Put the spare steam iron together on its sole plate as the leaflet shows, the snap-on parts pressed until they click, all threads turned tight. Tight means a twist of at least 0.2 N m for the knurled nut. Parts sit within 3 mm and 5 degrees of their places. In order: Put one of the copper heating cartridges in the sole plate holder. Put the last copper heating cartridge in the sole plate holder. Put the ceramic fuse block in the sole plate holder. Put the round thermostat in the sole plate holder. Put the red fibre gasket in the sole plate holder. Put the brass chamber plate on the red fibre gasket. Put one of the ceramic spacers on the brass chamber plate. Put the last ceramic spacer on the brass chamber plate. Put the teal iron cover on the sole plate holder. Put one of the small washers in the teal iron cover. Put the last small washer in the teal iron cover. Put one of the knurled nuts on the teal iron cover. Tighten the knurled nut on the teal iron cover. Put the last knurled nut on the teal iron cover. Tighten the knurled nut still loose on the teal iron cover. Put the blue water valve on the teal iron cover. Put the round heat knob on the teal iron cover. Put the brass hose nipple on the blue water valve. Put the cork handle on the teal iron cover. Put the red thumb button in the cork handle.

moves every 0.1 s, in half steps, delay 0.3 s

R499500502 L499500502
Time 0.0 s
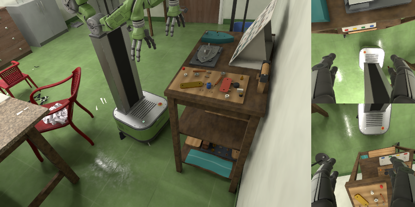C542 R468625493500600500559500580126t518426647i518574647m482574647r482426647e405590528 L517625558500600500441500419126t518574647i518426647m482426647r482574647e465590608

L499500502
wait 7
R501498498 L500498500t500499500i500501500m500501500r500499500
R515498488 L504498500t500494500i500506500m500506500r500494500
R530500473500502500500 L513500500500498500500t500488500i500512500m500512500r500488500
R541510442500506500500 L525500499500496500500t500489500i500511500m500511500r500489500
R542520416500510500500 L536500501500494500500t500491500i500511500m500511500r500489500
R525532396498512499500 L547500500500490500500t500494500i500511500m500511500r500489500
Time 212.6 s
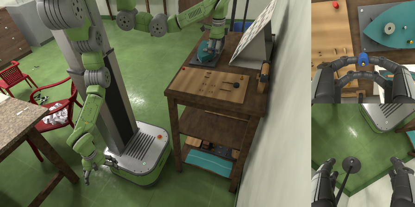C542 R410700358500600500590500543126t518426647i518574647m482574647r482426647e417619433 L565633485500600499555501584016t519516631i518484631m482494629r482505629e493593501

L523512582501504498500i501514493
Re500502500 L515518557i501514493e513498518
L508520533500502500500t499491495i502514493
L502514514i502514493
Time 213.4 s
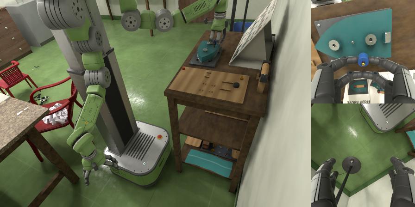C542 R410700358500600500590500543126t518426647i518574647m482574647r482426647e417619433 L574637514499600499560501580016t518516631i518484631m482494629r482505629e499592511

Li502514493
Li502514493
L497500501i502514493
L497502501i502514493
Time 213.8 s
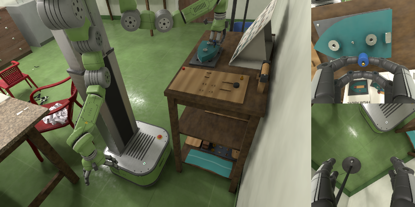C542 R410700358500600500590500543126t518426647i518574647m482574647r482426647e417619433 L573637514500600500560500580016t518516631i518484631m482494629r482505629e499592510

L496504500i502514493
L498506499i502514493
L498508499i502514493
L498508499i502514493
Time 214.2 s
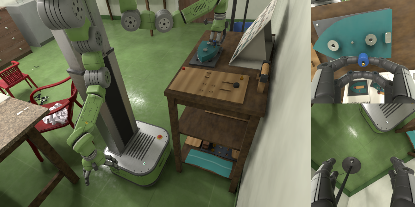C542 R410700358500600500590500543126t518426647i518574647m482574647r482426647e417619433 L573638514500600500560500580016t518516631i518484631m482494629r482505629e499592510

L497506501i502513493
Li502513493
Li502513493
Li502513494
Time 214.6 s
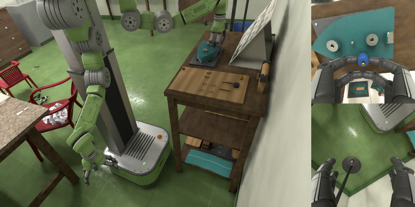C542 R410700358500600500590500543126t518426647i518574647m482574647r482426647e417619433 L573639513500600500560500580016t518516630i518484630m482494629r482505629e498593510

Lt501490494i501517491m500514491r500487491
Lt501484491i501524485m500521485r500480485
Lt500482489i501527482m500524481r500477482
Lt499481488i501528481m500525480r500476481
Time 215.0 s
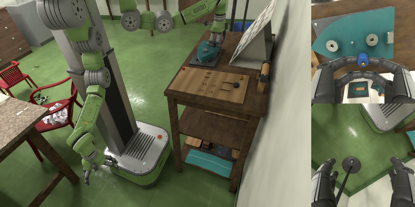C542 R410700358500600500590500543126t518426647i518574647m482574647r482426647e417619433 L573639513500600500560500580016t518516630i518484630m482495629r482505629e498593510

L497504501i501529480
L497508501i501529480
L499512502t501482489i501529481
L499514502i501528481
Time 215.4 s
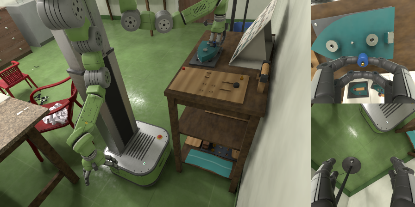C542 R410700358500600500590500543126t518426647i518574647m482574647r482426647e417619433 L573639513500600500560500580016t517515630i518483630m482495629r482505629e498593510

L499516502
L499520502
L497524501
L497526501
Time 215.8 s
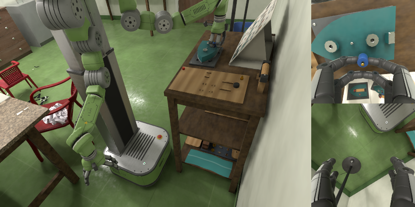C542 R410700358500600500590500543126t518426647i518574647m482574647r482426647e417619433 L573640513500600501560499580016t517515630i518483630m482495629r482505629e498594510

L497528501497500501500
L499524502
L497520501
L497508501
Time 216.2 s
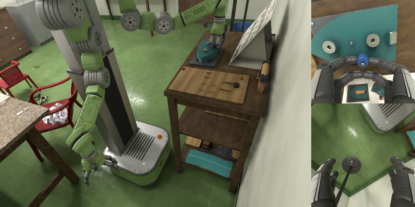C542 R410700358500600500590500543126t518426647i518574647m482574647r482426647e417619433 L573642513500600501560499580016t517515629i518483629m482495629r482505629e498595510

L497498501
L497492501
L497488501
hold
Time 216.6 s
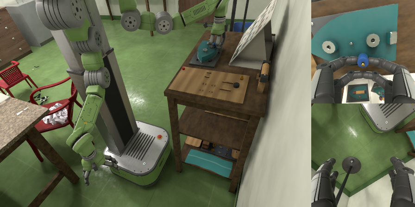C542 R410700358500600500590500543126t518426647i518574647m482574647r482426647e417619433 L573642513500600500560500580016t517515630i518483629m482495629r482505629e499595510

Lt502482488i500529480
hold
hold
L497496501t499485490i500523486m500519486r500480487
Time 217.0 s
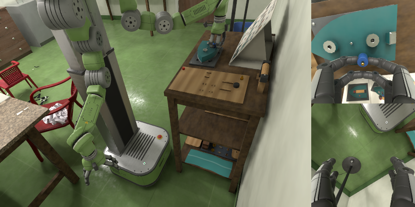C542 R411700358500600500590500544126t518426647i518574647m482574647r482426647e417619433 L573641513500600500560501580016t517515631i518483631m482495629r482505629e498595510

L496500503t498494497i500509496m500507496r500492496
L496498503t499500500i500500501m500501500r500500501
L497496501t500502500i500499500m500499500r500501500
Lt500502499i500499499m500499499r500502499
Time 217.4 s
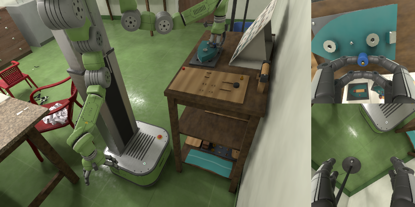C542 R411700358500600500590500543126t518426647i518574647m482574647r482426647e417619433 L574641513500600500560500580015t520515631i518483631m482495630r482505629e498595510

Lt500502499i500498499m500498499r500502499
Lt500505500i500496499m500494499r500506499
Lt500503500m500489501r500510501
Lt499500500i500498500
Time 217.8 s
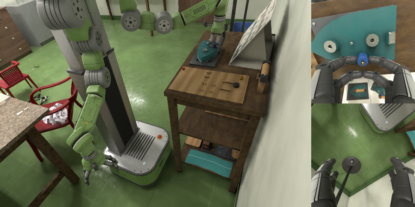C542 R410700358500600500590500543126t518426647i518574647m482574647r482426647e417619433 L573641513500600500560500580021t519517631i518481631m482493630r482508630e498594510

Li500501500r500506501
Lt500498500i500503500
L496498498i500504500
hold
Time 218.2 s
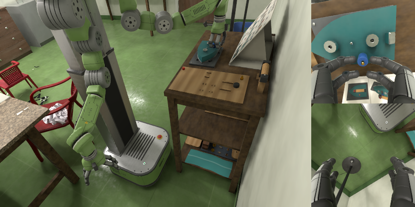C542 R410700358500600500590500544126t518426647i518574647m482574647r482426647e417619433 L573641514500600500560500580026t518520631i518478631m482483631r482516630e498594510

hold
hold
L497482501t500505500i500495500m500495500r500505500
L499464497
L501446480499500497500
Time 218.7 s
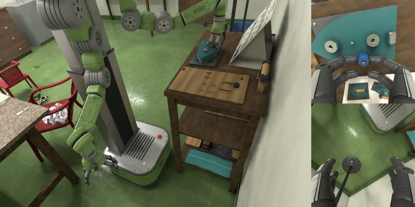C542 R410700358500600500590500543126t518426647i518574647m482574647r482426647e417619433 L573641513500600500560500580021t519519631i518482631m482482631r482518630e498594510

L502438458497504494500m500498500r500502500
L503454429493506492500
L507478409491506491500
L507496400491506491500
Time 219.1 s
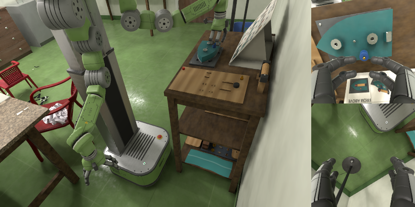C542 R410700358500600500590500543126t518426647i518574647m482574647r482426647e417619433 L574632510501600499560500580031t519523631i518477631m482477631r482523631e498590509

L508506398490506488500
L508512398490506488500
L507516400489506490500
L506518402489506490500
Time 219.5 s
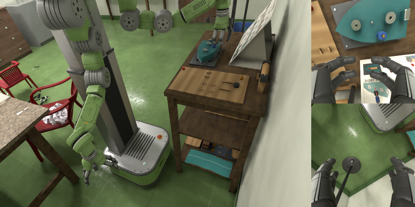C542 R410700358500600500590500543126t518426647i518574647m482574647r482426647e417619433 L575628491508599494564500577031t519524631i518477631m482477631r482523631e498593503

L507520400489506490500
L507522400489506487500
L507524400489506487500
L506526402488506489500
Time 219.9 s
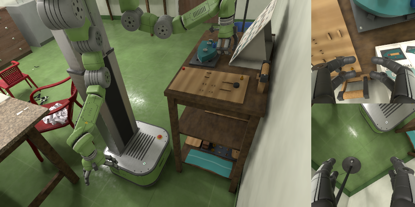C542 R410700358500600500590500544126t518426647i518574647m482574647r482426647e417619433 L577632472514598488566500575031t519524631i518477631m482477631r482523631e499597498

L507526404488506489500
L507530409489506490500
L507530418489504490500
L504526439493502492500
